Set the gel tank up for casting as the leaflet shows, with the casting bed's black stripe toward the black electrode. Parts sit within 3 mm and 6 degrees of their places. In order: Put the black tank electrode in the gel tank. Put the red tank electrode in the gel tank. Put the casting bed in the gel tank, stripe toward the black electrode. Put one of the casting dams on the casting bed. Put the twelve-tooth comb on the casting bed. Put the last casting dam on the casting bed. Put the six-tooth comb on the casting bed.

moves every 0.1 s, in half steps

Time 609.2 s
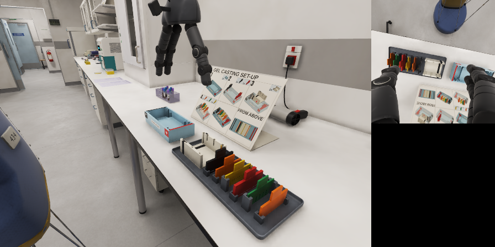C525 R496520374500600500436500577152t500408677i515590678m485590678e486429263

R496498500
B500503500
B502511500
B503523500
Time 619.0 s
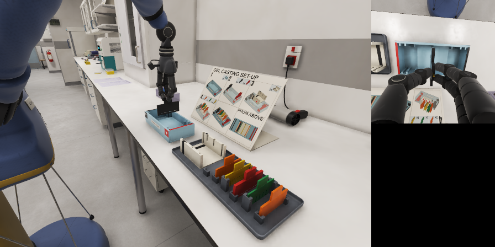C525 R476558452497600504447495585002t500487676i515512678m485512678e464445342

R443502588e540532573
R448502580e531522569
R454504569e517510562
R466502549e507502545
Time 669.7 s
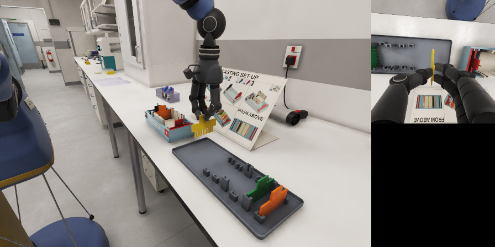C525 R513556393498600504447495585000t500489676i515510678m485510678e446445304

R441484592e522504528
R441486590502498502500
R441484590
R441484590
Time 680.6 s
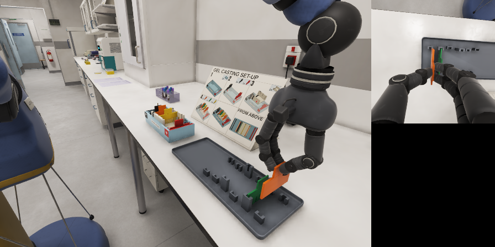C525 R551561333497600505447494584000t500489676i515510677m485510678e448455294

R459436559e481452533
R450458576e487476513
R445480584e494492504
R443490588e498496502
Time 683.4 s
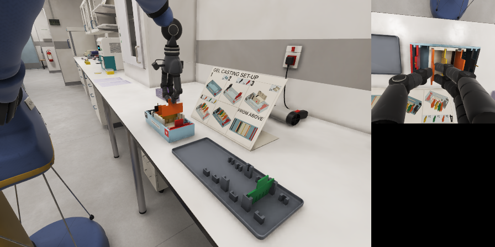C525 R484557439497600505447494584000t500489676i515510677m485510678e458443330

hold
hold
hold
R496500502
R496504502502498502500
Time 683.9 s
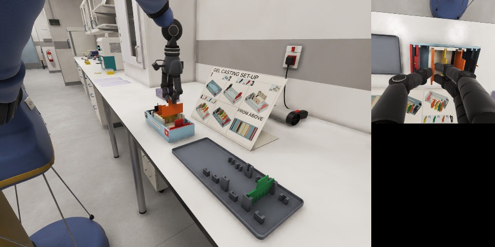C525 R484558439496600506447493584000t500489676i515510677m485510678e459443330

R496508500
R498508500502500502500
R496508500
R496508500
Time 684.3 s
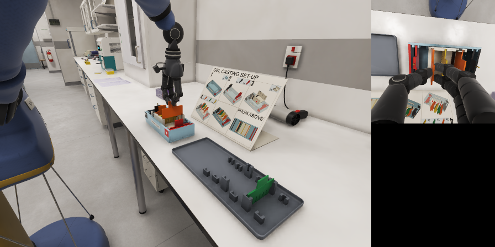C525 R484560439495600507446492584000t500489676i515510677m485510678e460445329

R496508500
R496508502
R498508502
R498508500
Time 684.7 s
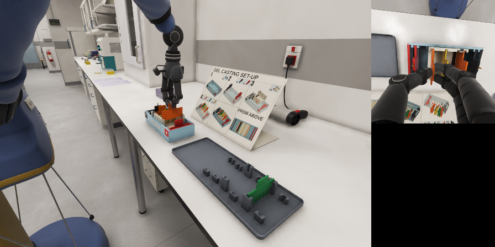C525 R484562439495600507446492584000t500489676i515510678m485510678e461446329

R498508500
R496508500
R496508500
R496508500
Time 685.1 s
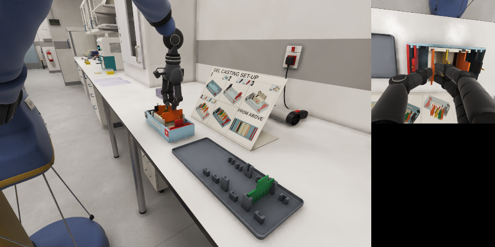C525 R484565439495600507446492584000t500489676i515510678m485510678e462447329

R498508502
R498508502
R496508500
R496508500
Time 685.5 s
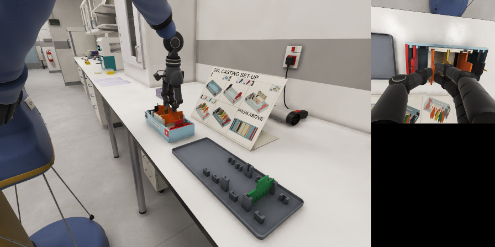C525 R484567439495600507446492584000t500489676i515510678m485510678e463448330

R496508500
R496508500
R496508500
R498508500
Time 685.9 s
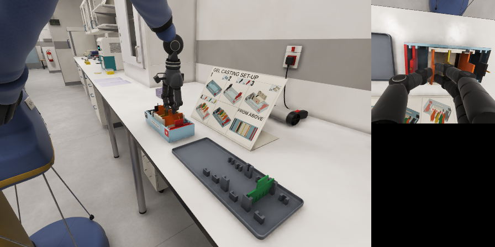C525 R484570439495600507446492584000t500489676i515510678m485510678e464449330

R498508500
R496508502
R496508502
R498508502
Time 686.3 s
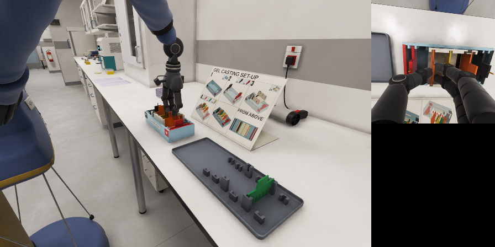C525 R484572439495600507446492584000t500489676i515510678m485510678e465450331

R498506500
R496502500
R496496500
hold
hold
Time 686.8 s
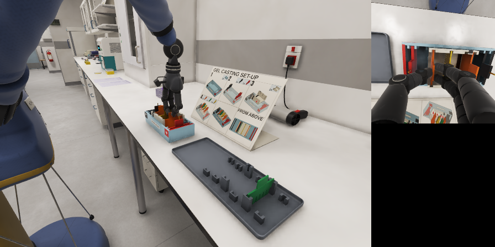C525 R484573439495600507446492584000t500489676i515510678m485510677e465450331

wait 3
Rt500516493
Rt500508497i500493497m500493497
Rt500499500i500501500m500501500
Rt500499500i500502500m500502500
Rt500497500i500503500m500503500
Rt500497500i500503500m500503500
Rt500497500i500503500m500503500
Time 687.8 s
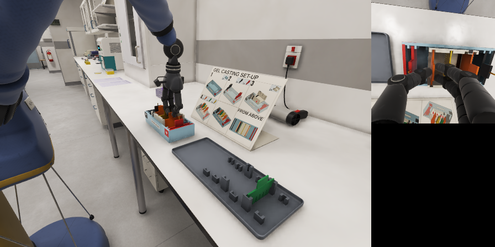C525 R484573439495600507446492584006t500485676i515514678m485513678e465450331

R498492500i500503500m500503500
R498480500t500498500
R496464502t500498500i500502500m500502500
R496458502
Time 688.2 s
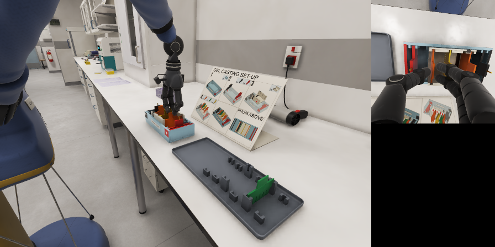C525 R484569439495600507446491584011t500483676i515516678m485516678e463449330

R496460500
R498474500
hold
hold
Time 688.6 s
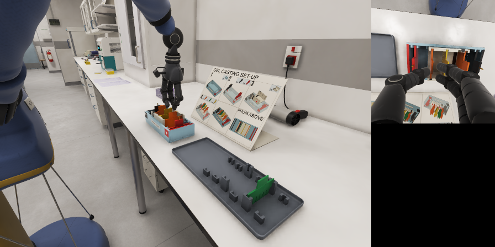C525 R484564439495600507446491584013t500482676i515517678m485517678e461446329

hold
Rt500499500
Rt500489505i500511504m500511504
Rt500469508i500530506m500530506
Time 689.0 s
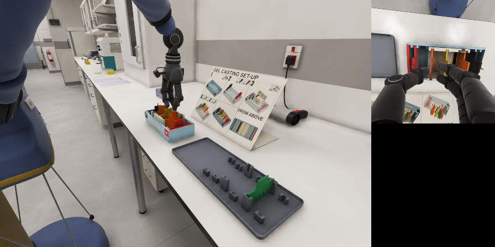C525 R484564439495600507446492584024t500476679i515522680m485522680e461446330

Rt500446505i500555504m500555504
Rt500440497i500552500m500552500
Rt500458494i500541495m500541495
Rt500477494i500526494m500526494
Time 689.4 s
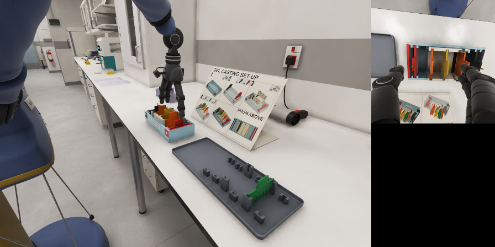C525 R484564439495600507446492584143t500414679i515580681m485579681e461446330

Rt500489496
hold
R498496498t500502499i500498499m500498499
R503492490t500505499i500496499
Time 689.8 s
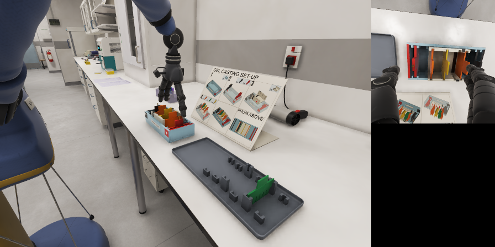C525 R484564439495600507446492584152t500410677i515588679m485588679e461446329

R512486479t500509500i500492500m500492500
R523488458t500511500i500489500m500489500
R535492439t500511500i500489500m500489500
R546500423498500498500t500509499i500490499m500490499
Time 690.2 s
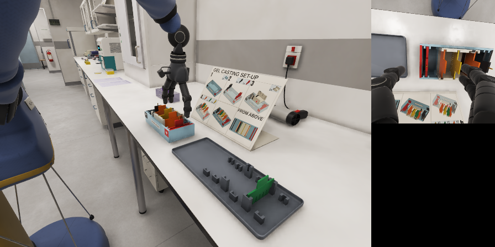C525 R490562428495600507446491584130t500423677i515575679m485575679e459448322

R551502416496500498500t500506499i500490499m500490499e494524447
R551504414494500496500t500505500i500489500m500489500e494524449
R551504416t500506500i500488500m500488500
R551504416494500498500t500507500i500487500m500488500
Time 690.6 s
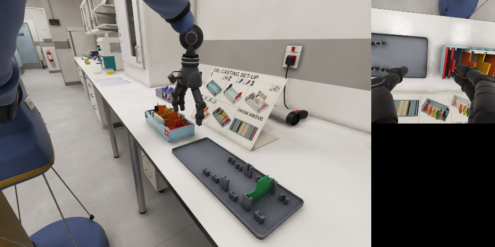C525 R502564410496600506446493584110t500430677i515562678m485562678e457453310

R553504414494500498500t500508500i500488500m500488500
R553502414494502496500t500509500i500488500m500488500e476490476
R551502414494502496500t500509500i500488496m500488497e473484480
R551500414494500496500t500509500i500488491m500488492e482496478
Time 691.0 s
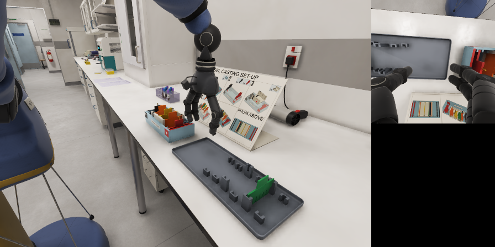C525 R514565391497600503447496585084t500440677i515546676m485547677e453453303

R553504414494500496500t500509500i500487485m500488486
R553504414t500509500i500488486m500488485
R553504412494500496500t500511496i500489491m500489490e489500485
R551502414494500496500t500512490i500490496m500489495e489494493
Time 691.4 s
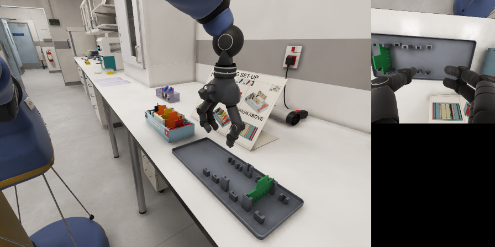C525 R526567373499600501446499584057t500452675i515531661m485532661e450455297

R551500416494500496500t500512486i500491499m500490499e494500494
R553502414t500512486i500487500m500487500e499508490
R553504414494500496500t500510491i500495500m500493500e503510492
R553506414t500508496i500494500m500494500e505512492
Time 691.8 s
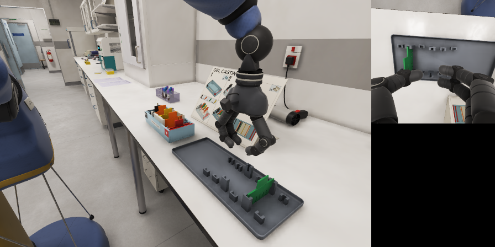C525 R537568354501600499446502584031t500467659i515521661m485520661e448455294

R551508418t500506499i500496500m500497500
R544514427496502498500t500505500
R533520442t500508500
R519520465
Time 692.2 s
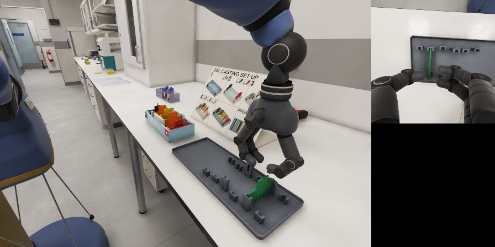C525 R546573340501600498447502585020t500475659i515517661m485518661e449458293

R507518483t500506500
R502512494t500505500
R498506500t500501499i500499499m500498499
R496502502t500502498i500497498m500496498
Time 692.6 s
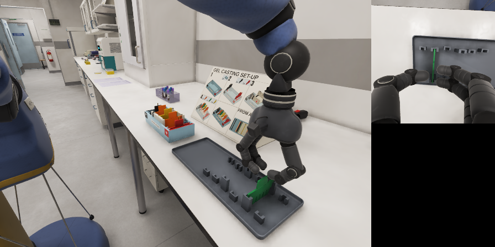C525 R547576339501600497447503585015t500480658i515516660m485517660e450460292

Rt500502500i500500499m500500499
Ri500501500m500501500
Rt500501501
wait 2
R498506500500498498500t500501499i500499500m500499500
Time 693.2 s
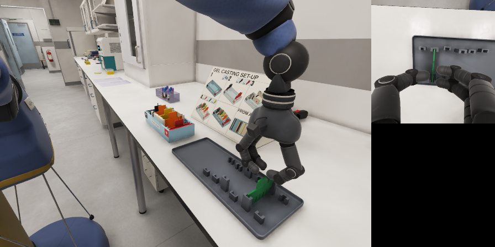C525 R547576339502600497447503585013t500482659i515517660m485517660e450460292

R498512500t500503498i500498499m500498499
R498516500t500505500i500496500m500495500
R496514500i500496501
R496508500t500503501i500496501m500496501
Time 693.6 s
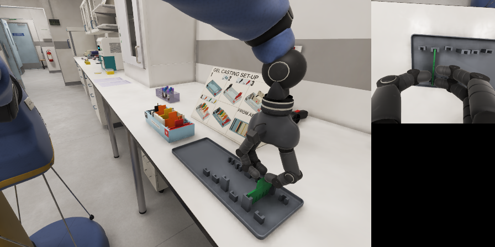C525 R547580338502600497446504584005t500486658i515514660m485513660e451462291

Rt500503500i500495500m500496500
Rt500504500i500495500m500495500
Rt500504500i500495500m500495500
Rt500500499i500499500m500500499
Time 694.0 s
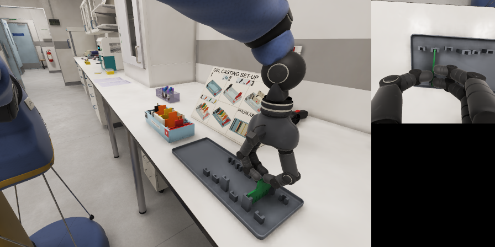C525 R547580338502600497446504584000t500488659i515510661m485509660e451462291

Rt500502498i500498498m500499498
hold
Rt500503498i500497498m500498499
Rt500503499m500498500
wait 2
R496480502
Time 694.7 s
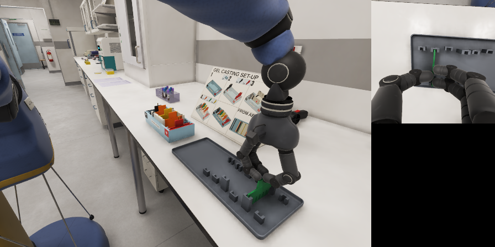C525 R547580338502600497446504584000t500489658i515509660m485509659e451462291

R498460502
R498438502
R494428506
R482434523t500504498i500496499m500497499
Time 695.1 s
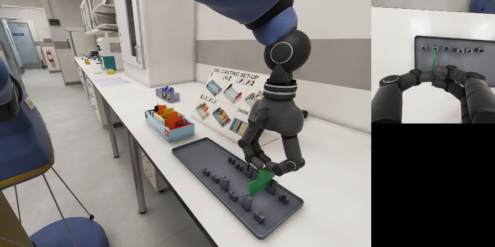C525 R547569339502600497446504584000t500489658i515509660m485509660e448457292

R470446544i500496498
R457464567t500505497m500496498
R445474584500500502500t500506497i500495498
R438480593t500506496i500495497m500495497
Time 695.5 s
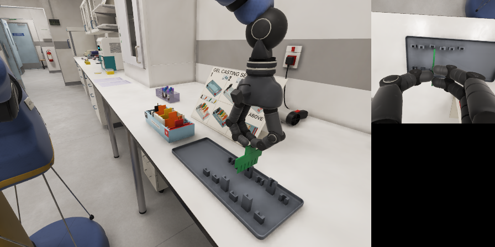C525 R539561352503600497446504584000t500489659i515509660m485509660e446451295

R436484595t500507496i500494497
R436486593
R436486593
R438486595
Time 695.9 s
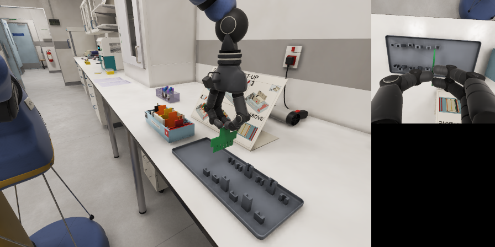C525 R526558372503600496447505584000t500489659i515509660m485509660e446447300

R438486595
R438486593
R438486593
R438486593
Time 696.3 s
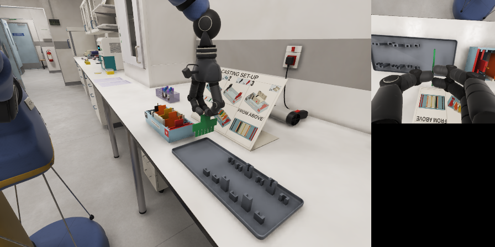C525 R513556392503600496447505584000t500489659i515509660m485509660e447443309

R436486595
R438486595
R438486595
R438486595e522498548
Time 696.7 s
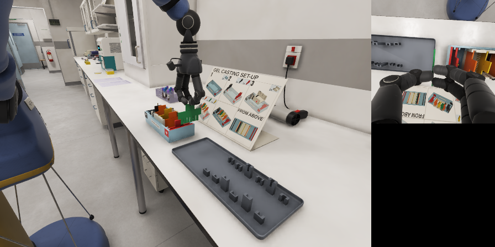C525 R501554412503600496446505584000t500489659i515509660m485509660e449437321

R438486593e533510543
R438486593e526504552
R438486593e519494560
R436486595e531510559
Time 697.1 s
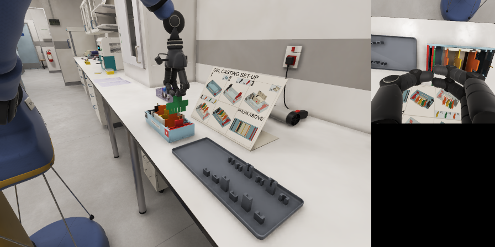C525 R488551432503600496446505584000t500489659i515509660m485509660e453436333

R436488597e531512563
R441502592e527510566
R445514584e541526563
R457538565e550540550
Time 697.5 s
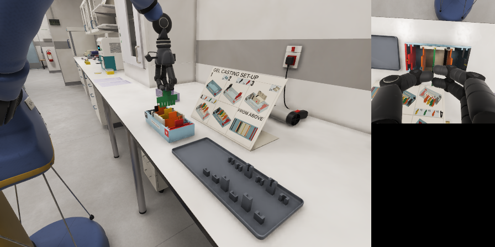C525 R476552451503600496446505584000t500489659i515509660m485509660e459438348

R473556542e541538537
R484552521502500502500
R491538507
R494522502e522526498
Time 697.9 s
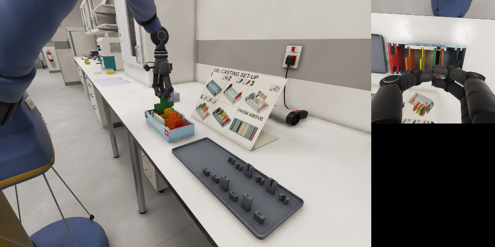C525 R472562457502600496446504584000t500489659i515509660m485509660e465443355

R496512500e525530494
Re525528494
R498500500e520524496
R498498502e512516497
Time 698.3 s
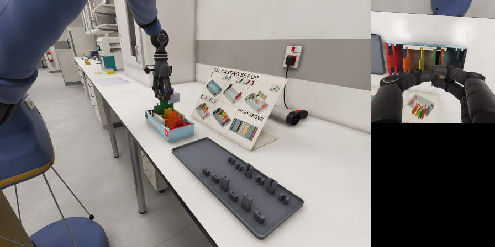C525 R472564457501600497446504584000t500489659i515509660m485509660e469448354

hold
hold
hold
R496498500
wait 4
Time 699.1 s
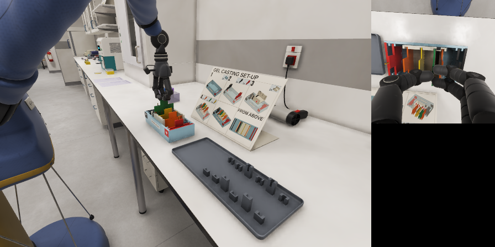C525 R472565457501600497446504584000t500489659i515509660m485509660e469448354

R496498500500500498500
R496498502500500496500
R496500502500500494500
R496504502
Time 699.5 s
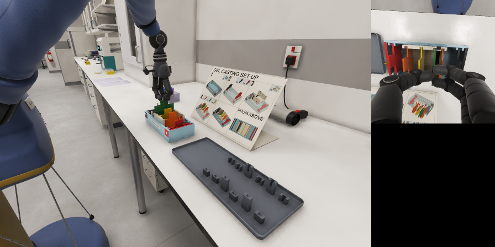C525 R472565457504600497446505584000t500489659i515509660m485509660e469448354

R496508500
R498510500
R498508500
R496508500
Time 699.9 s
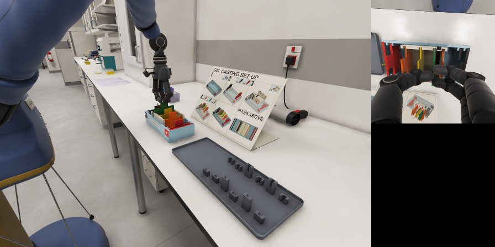C525 R472568457504600497447505584000t500489659i515509660m485509660e469449355

R496506500
R496506500
R498508502
R498510502
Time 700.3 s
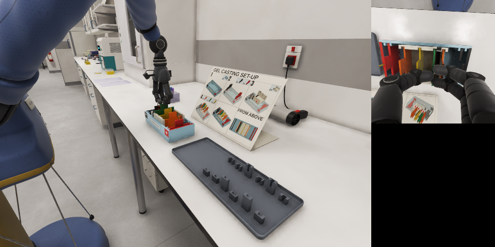C525 R472570457504600497447505584000t500489659i515509660m485509660e470450355

R496508500
R496508500
R496508500
R498508502
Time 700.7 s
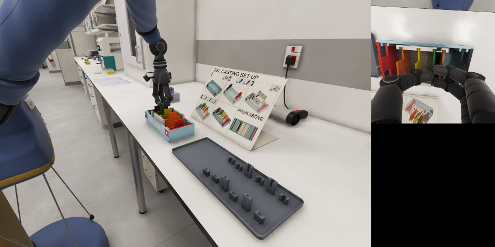C525 R472572457504600497447505584000t500489659i515509660m485509660e471451356

R498506500
hold
R496498500
hold
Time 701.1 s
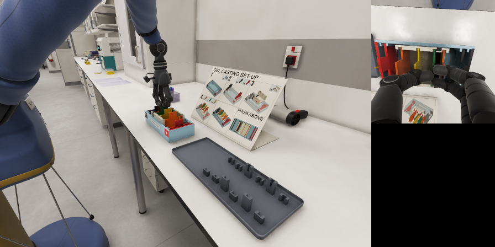C525 R472573457504600497447505584000t500489659i515509660m485509660e471451356

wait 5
R498496500t500504498i500497499m500497499
Rt500500499i500499500m500499500
Rt500498500i500502500m500502500
Rt500497500i500503500m500503500
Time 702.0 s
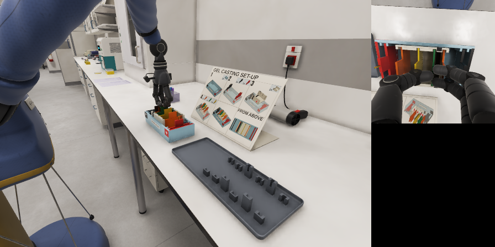C525 R472573457504600497447505584000t500489659i515509660m485509660e471451356

Rt500496500i500504500m500505500
Ri500504500
R496494502
R496486502
